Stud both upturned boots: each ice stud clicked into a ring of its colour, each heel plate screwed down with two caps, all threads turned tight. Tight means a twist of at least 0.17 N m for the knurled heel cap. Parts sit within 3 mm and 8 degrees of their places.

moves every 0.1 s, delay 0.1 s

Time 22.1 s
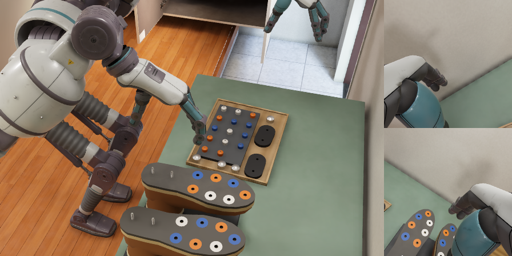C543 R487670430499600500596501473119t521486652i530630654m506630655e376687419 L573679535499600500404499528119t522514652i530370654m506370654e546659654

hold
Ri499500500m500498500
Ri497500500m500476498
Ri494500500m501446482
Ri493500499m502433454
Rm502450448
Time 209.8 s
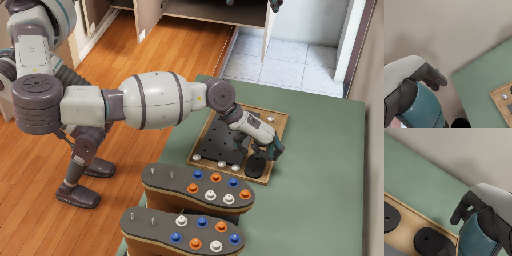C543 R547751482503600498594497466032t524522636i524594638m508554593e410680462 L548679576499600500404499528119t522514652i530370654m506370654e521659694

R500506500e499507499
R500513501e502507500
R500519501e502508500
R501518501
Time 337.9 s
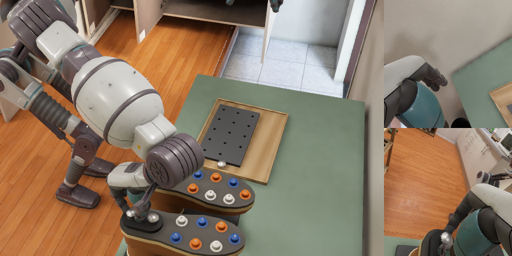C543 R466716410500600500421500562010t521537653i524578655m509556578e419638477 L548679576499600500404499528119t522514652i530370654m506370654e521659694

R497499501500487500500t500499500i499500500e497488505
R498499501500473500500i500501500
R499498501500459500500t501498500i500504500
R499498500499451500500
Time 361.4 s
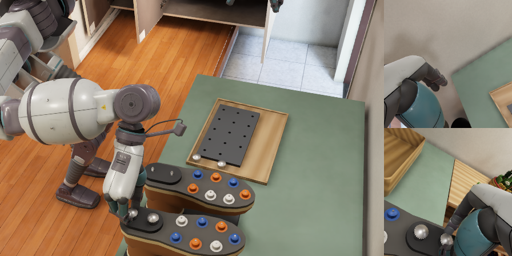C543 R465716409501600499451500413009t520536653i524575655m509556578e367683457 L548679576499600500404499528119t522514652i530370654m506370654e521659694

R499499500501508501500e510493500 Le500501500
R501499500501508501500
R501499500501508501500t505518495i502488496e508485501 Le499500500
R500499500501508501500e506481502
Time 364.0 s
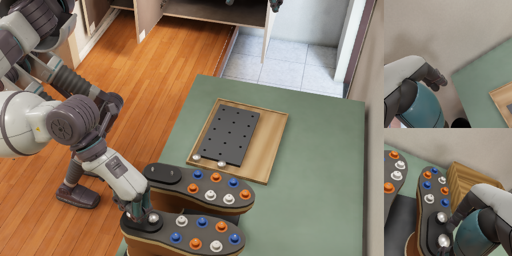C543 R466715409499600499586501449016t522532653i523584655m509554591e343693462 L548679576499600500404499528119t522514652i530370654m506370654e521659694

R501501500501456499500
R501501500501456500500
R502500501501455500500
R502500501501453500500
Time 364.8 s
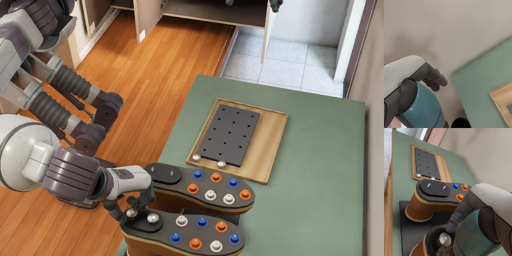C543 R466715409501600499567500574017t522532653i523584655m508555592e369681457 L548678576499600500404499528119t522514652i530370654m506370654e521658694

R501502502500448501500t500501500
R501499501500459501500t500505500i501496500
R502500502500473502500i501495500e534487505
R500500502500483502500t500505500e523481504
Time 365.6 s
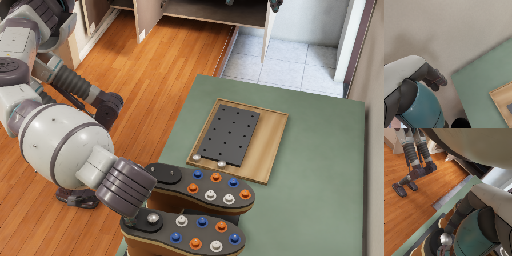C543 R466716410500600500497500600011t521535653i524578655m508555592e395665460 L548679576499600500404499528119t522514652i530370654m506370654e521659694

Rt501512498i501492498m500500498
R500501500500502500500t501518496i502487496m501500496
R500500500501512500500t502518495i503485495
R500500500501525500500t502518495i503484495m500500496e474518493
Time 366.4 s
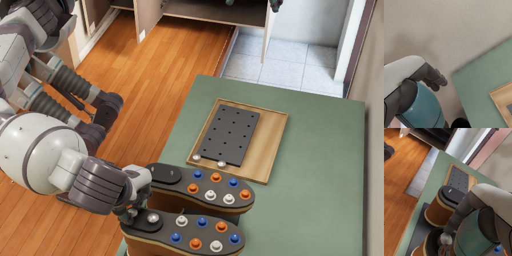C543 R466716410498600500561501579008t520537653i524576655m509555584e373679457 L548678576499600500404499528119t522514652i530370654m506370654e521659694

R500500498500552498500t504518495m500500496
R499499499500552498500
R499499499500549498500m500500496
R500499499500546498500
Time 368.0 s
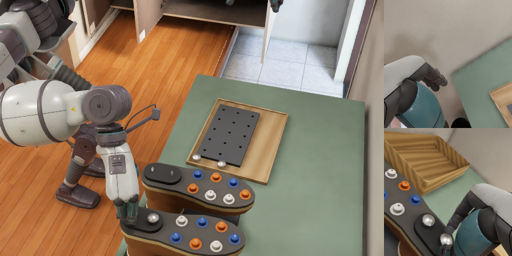C543 R465716409501600500507500400008t520537653i524576654m509555579e352688459 L548679576499600500404499528119t522514652i530370654m506370654e521659694

hold
R500499499500500501500t503511498i501491498
Rt500502500i500499500
Rt500499500i500501500
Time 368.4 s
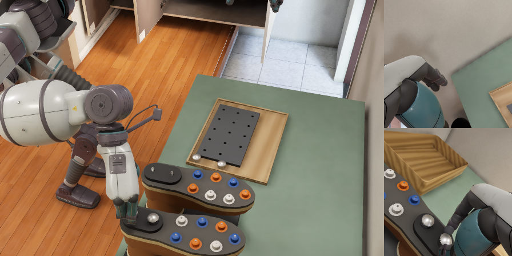C543 R465716409501600500507500400010t520536654i524576655m509555579e352688459 L548679576499600500404499528119t522514652i530370654m506370654e521659694

R500500499
Rt500500499i500501499
Ri500501500
Rt500497499i499504500
hold
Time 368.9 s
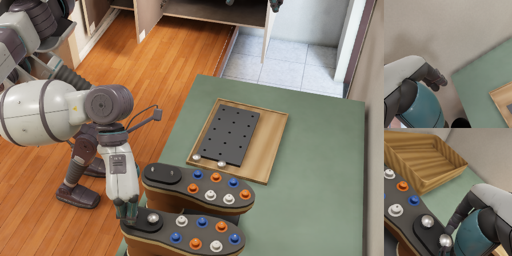C543 R465716409500600500507500400013t519533653i524578654m509555579e352688459 L548679576499600500404499528119t522514652i530370654m506370654e521659694

hold
Rt501499500i500502500m500499504
Rt502501500i500502500m500500507
R500499500m500501509
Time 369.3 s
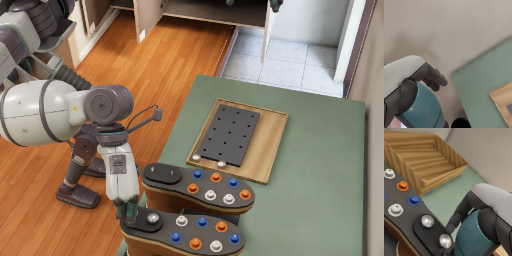C543 R465716409500600500507500400017t520531653i523581654m509554581e353688459 L548679576499600500404499528119t522514652i530370654m506370654e521659694

Ri500502501m500500503
R500499501m500500507
R500499501500495500500m500499505
R500499500500484500500t500500501m500499504
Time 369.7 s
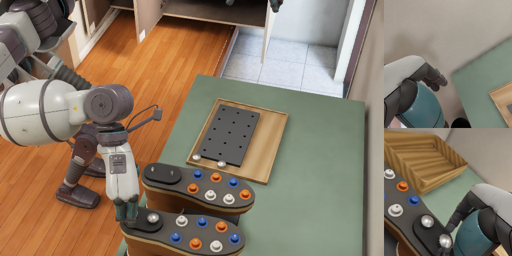C543 R465716409500600500508500400017t521532653i523584655m509554589e352688459 L548679576499600500404499528119t522514652i530370654m506370654e521659694

R500500499500471500500m500500502
R499500499500461500500e475510506 Le501500500
R500500499500456499500
R501500499500455499500
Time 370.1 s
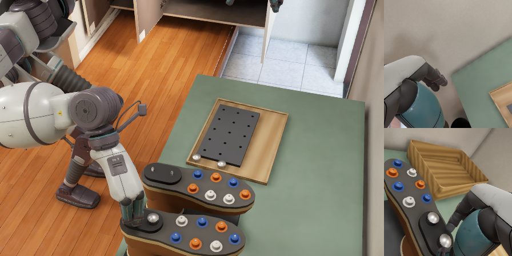C543 R465716409499600500551501414017t521532654i523584655m509554592e344691461 L548679576499600500404499528119t522514652i530370654m506370654e521659694

R500501499500455499500m500500501
R501500500500456499500
R501499500500457499500
R501500500501461499500
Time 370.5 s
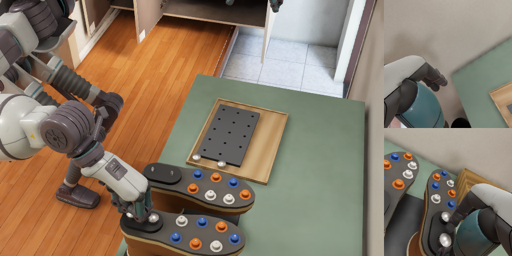C543 R466716409499600499592501462017t521532654i523584655m509554593e343691462 L548679576499600500404499528119t522514652i530370654m506370654e521659694

R501500500501467499500
R501500500501480499500
R500500500500492500500
hold
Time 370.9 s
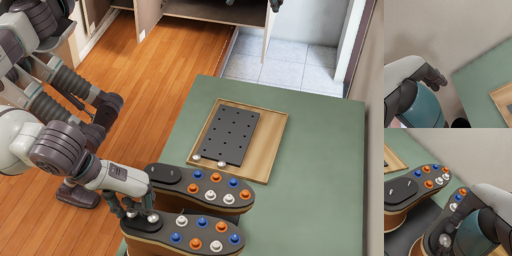C543 R466716409500600500600500500017t521532654i523584655m509554593e347690461 L548679576499600500404499528119t522514652i530370654m506370654e521659694

hold
hold
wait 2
R500501499
hold
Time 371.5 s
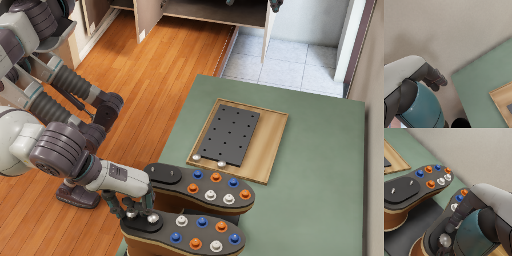C543 R466716409500600500600500500017t521532654i523584655m509554593e347690460 L548679576499600500404499528119t522514652i530370654m506370654e521659694

hold
hold
R500500501t500504500i500495500
R500501502t500506500i500493500
Rt500506500i500493500
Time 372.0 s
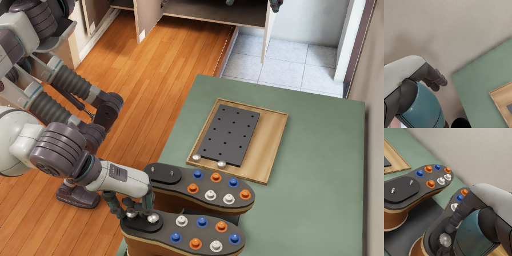C543 R466716409500600500600500500012t521535654i523580655m509554593e347690461 L548679576499600500404499528119t522514652i530370654m506370654e521659694

Rt500502500i501493500
Rt501505498i501494498
Rt502516496i503484495m500500497
Rt503526491i504475490m500499496
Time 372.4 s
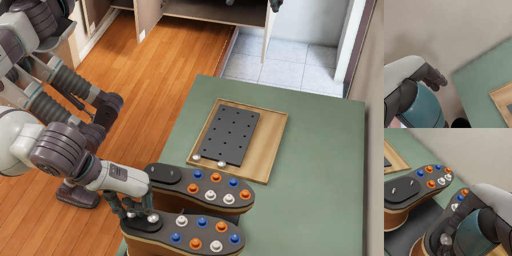C543 R466716410500600500600500500009t521536653i524576655m509554593e346690461 L548679576499600500404499528119t522514652i530370654m506370654e521659694

R500500500500502500500t504529490i505473489
R500500500500511500500t504529490i505473489m500500496
R500499500500520500500m500500496
R500499500501525500500m500500496e490507503 Le501500500
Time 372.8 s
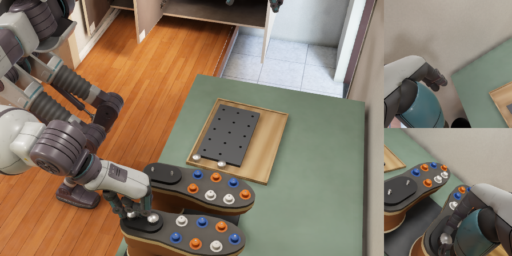C543 R466716409500600500599500486006t519538653i526575655m509554587e344690461 L548679576499600500404499528119t522514652i530370654m506370654e521659694

R500499500500524500500m500500496
R500499500500516499500
Rt507529490m500500496
R500499500500501500500
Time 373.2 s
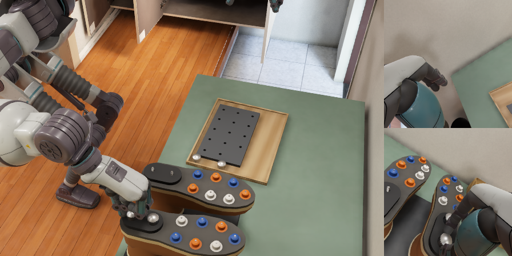C543 R466716409501600501593500463006t518538653i526575655m509554583e342692462 L548679576499600500404499528119t522514652i530370654m506370654e521659694

Rt508528490m500501497
R500499500500502500500
R500499500500510500500
R500499500500520500500t508528490m500502498
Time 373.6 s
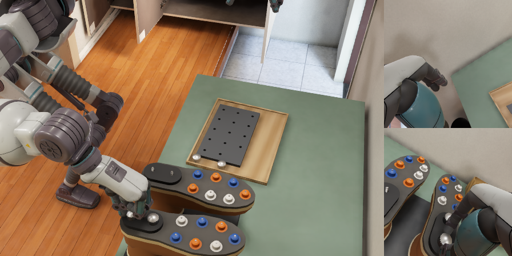C543 R466716409501600501591500458007t519538653i526575655m509555580e341692462 L548679576499600500404499528119t522514652i530370654m506370654e521659694

R500499501500525500500
R500499501500525500500
R501499500500516500500
Rt510528490
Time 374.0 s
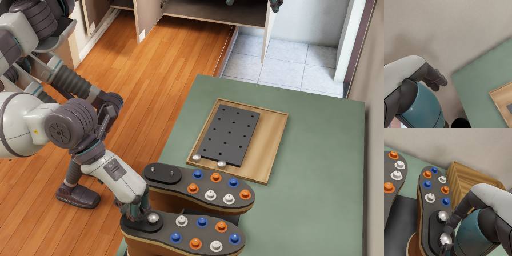C543 R466716409501600501573500432008t519538653i527575655m509556578e341692462 L548679576499600500404499528119t522514652i530370654m506370654e521659694

hold
hold
R500499501500511501500
R500499501500521501500
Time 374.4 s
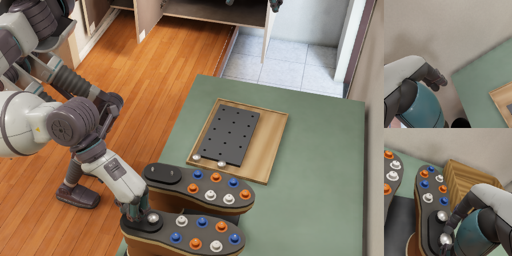C543 R465716409501600500569500428008t519538653i527575655m509556578e341692462 L548679576499600500404499528119t522514652i530370654m506370654e521659694

R501499501500526500500t511529490
R501499501500525500500
R501499501500516500500
hold
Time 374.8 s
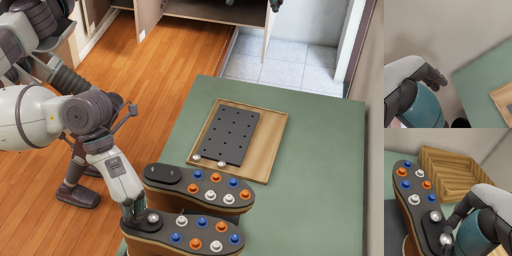C543 R465716409501600500543500410007t518538653i527575655m509556578e344690461 L548679576499600500404499528119t522514652i530370654m506370654e521659694

Rt514529490
R501499500500501501500
hold
Rt515529490
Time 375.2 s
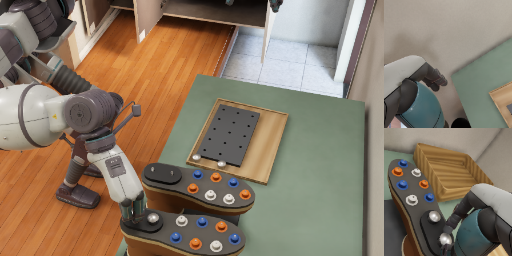C543 R465716409500600500542500409007t518538653i527575655m509556578e345690461 L548679576499600500404499528119t522514652i530370654m506370654e521659694

R501499501500501500500
R501499501500508500500
R501499501500515500500t516529490
R502499501500519500500
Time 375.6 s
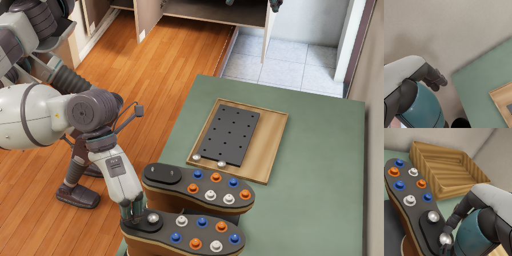C543 R465716409501600500533500405007t518538653i527575655m509556578e347690461 L548679576499600500404499528119t522514652i530370654m506370654e521659694

R502499501500519500500
R501499501500512501500
R500499500500505501500
hold
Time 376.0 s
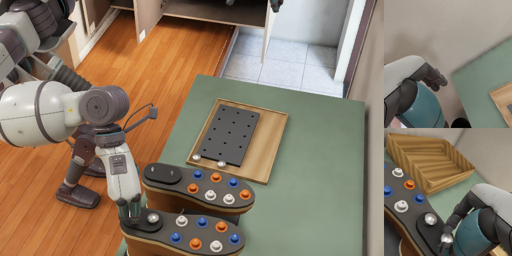C543 R466716410500600500516500401008t525538653i527575655m509556578e351689460 L548679576499600500404499528119t522514652i530370654m506370654e521659694

hold
Rt505515496i500487496
Rt499500500i500499500
Rt500499500i500501500
hold
Rt501500500i500501500
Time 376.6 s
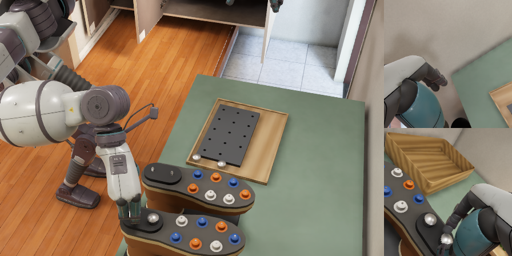C543 R465716409500600500516500401011t524535654i527577655m509556578e351689460 L548679576499600500404499528119t522514652i530370654m506370654e521659694

hold
Rt500496499i499504499m500500501
Rt499496499i498507499m500499506
Rt498496499i497507499m500498509
Rt497499500i497503500m500498509
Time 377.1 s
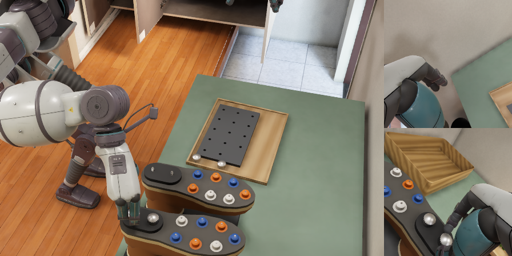C543 R465716409500600500515500401017t524532653i525582654m509556582e351689460 L548679576499600500404499528119t522514652i530370654m506370654e521659694

Rt498501500m500499508
Rm500500506
Rm500500503
Rm500500502
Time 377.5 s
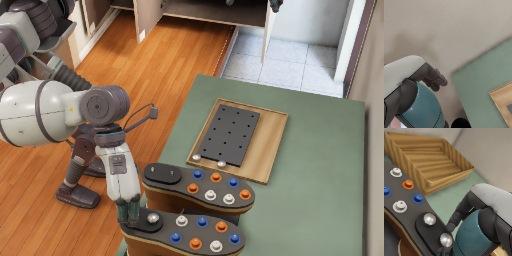C543 R465716409500600500515500401017t522532653i523584654m509554592e351689460 L548679576499600500404499528119t522514652i530370654m506370654e521659694

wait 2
Rt500503500i500499500
Rt500504500i500497500
hold
Rt499503500i500497500
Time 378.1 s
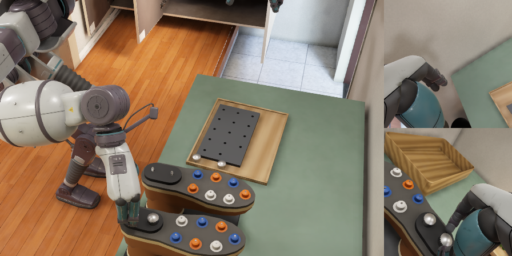C543 R465716409500600500515500401013t522535653i523582654m509554593e351689460 L548679576499600500404499528119t522514652i530370654m506370654e521659694

Rt499498500i500497500
Ri500497500
Rt500498500i500497500
Ri500497500
Ri500497500
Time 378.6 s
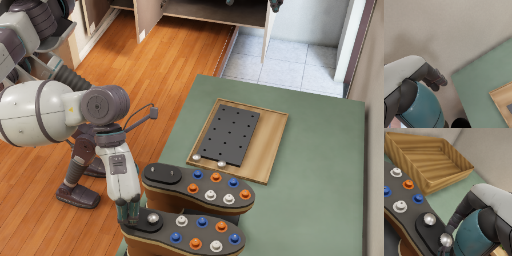C543 R465716409500600500515500401012t521533653i523578655m509554593e351689460 L548679576499600500404499528119t522514652i530370654m506370654e521659694

Rt500504500
Rt501516496i502486496m500500498
Rt503530490i505473489m500499496
Rt505539484i508463482
Ri507464482m500500496
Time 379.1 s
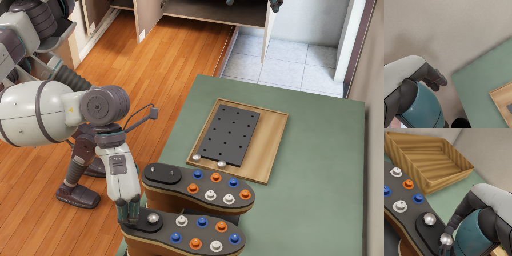C543 R465717409500600500515500401006t521538652i524575654m509553589e351689460 L548679576499600500404499528119t522514652i530370654m506370654e521659694

Rt505538484i507463482m500500496
Rm500500496
Rm500500496
hold
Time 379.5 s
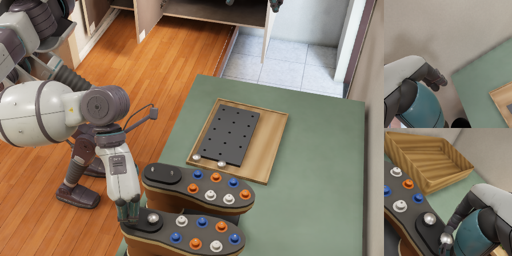C543 R465717409500600500515500401006t521538652i524575654m509553585e351689460 L548679576499600500404499528119t522514652i530370654m506370654e521659694

Rm500500496
hold
R501499500500505500500
R500499500500514500500m500501498
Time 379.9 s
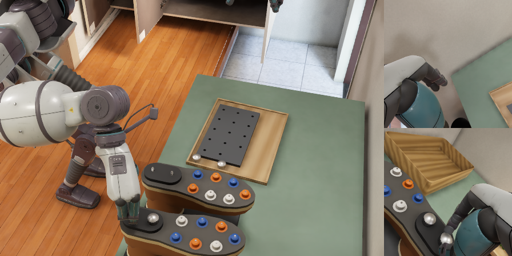C543 R465716409500600500513500401006t521538652i525575654m509553581e351688459 L548679576499600500404499528119t522514652i530370654m506370654e521659694

R500499500500520500500
R500499500500523500500
R500499500500519500500t509538484m500502499
R499499500
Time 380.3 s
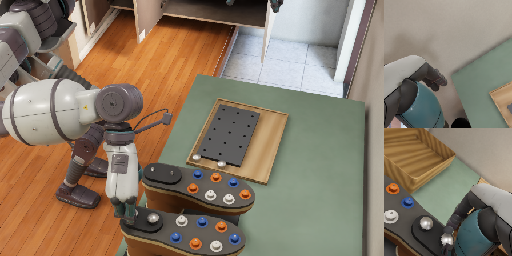C543 R466716410501600500484501401006t515539652i525575654m509555579e359687458 L548679576499600500404499528119t522514652i530370654m506370654e521659694

Rt514537485
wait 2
Rt508520494i502481493
Rt499500500i500499500
Ri500501500
Rt500499500
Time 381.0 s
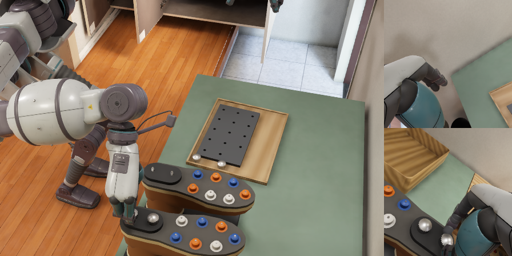C543 R466716409501600500482500402009t514537652i526576655m509556579e359687458 L548679576499600500404499528119t522514652i530370654m506370654e521659694

Ri500500499
Rt501500499i500500499
Rt500496500i499504500m500500501
Rt504494500i498508500m500499506
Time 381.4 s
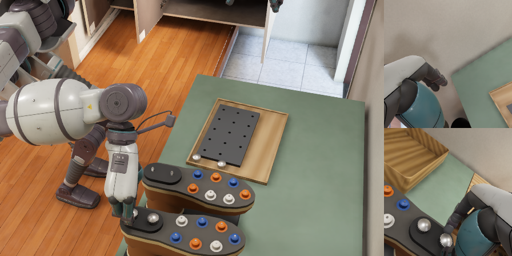C543 R465716409501600500482500402012t515535652i526578654m509556579e359687458 L548679576499600500404499528119t522514652i530370654m506370654e521659694

Rt505494501i497508500m500500507
Rt505498501i498504500m500500507
Rt503500501m499500507
Rm499499506
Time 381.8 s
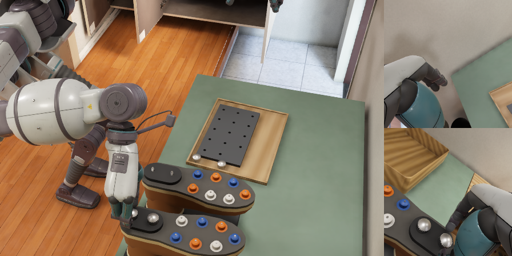C543 R465716409501600500482500402020t520530653i523585654m509556588e359687458 L548679576499600500404499528119t522514652i530370654m506370654e521659694

R500499500m500500503
R500498500m500500502
R500495500m500500502
R500492500
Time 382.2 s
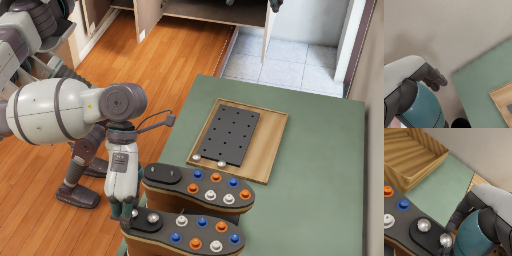C543 R465715409501600500482500402019t521531653i523585654m508555592e359687458 L548679576499600500404499528119t522514652i530370654m506370654e521659694

R500488500
R500484500
R500482500
R501483501
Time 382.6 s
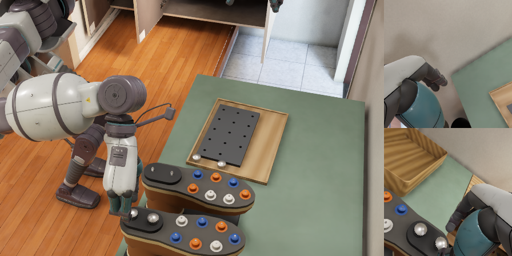C543 R465709409501600500482500402019t521531653i523585654m508555593e361686458 L548679576499600500404499528119t522514652i530370654m506370654e521659694

R504484505500498501500
R510486513500495501500
R518491524499490500500
R526497535499486500500
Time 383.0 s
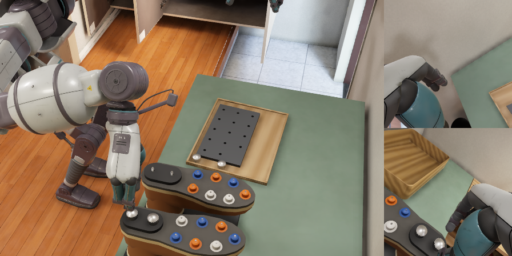C543 R469704415500600500489500401019t521531653i523585654m508555593e363685457 L548679576499600500404499528119t522514652i530370654m506370654e521659694

R531501542500483500500
R533503544501482500500
R533503544501481500500e512496500
R533503543500481500500e513495501
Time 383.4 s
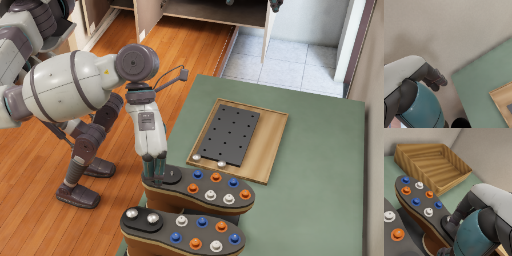C543 R483704433500600500515500401019t521531653i523585654m508555593e369684457 L548679576499600500404499528119t522514652i530370654m506370654e521659694

R533502544500482499500e515494500
R532503544501482499500
R533502544501482500500
R532503543501482500500
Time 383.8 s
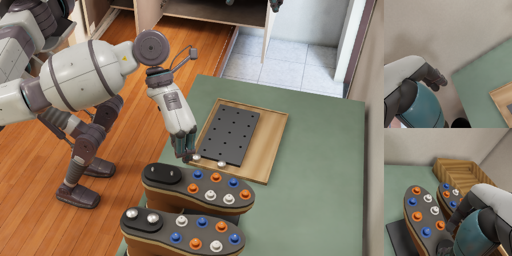C543 R497705451500600499541500409019t521531653i523585654m508555593e376682457 L548679576499600500404499528119t522514652i530370654m506370654e521659694

R531505541501481500500
R527508536501481499500
R524515532501482499500e511500500
R523524530500482499500e509502500
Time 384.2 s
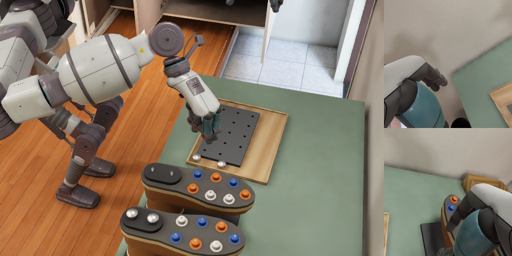C543 R509709467500600500564500423019t521531653i523585654m508555593e384682457 L548679576499600500404499528119t522514652i530370654m506370654e521659694

R522534528500482499500e506505500
R518543523501482500500e504509500
R515547519501482500500e499511499
R513550516501482499500e497512499
